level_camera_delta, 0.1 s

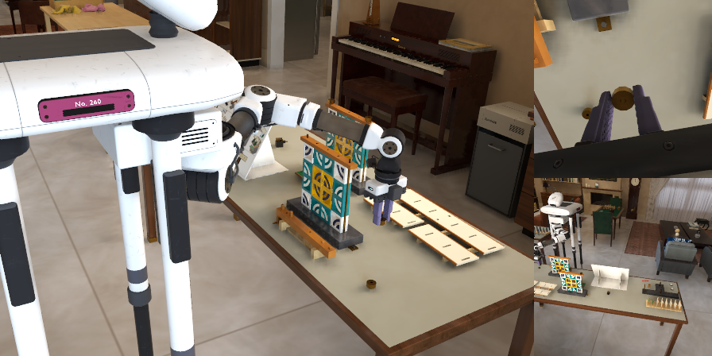R 328 746 1336, -1 100 1, 83 0 55, 25. Base. Camera 883, 1 43 90, 100 -2 0

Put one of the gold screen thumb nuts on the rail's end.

R494437507500496500475 B500500500
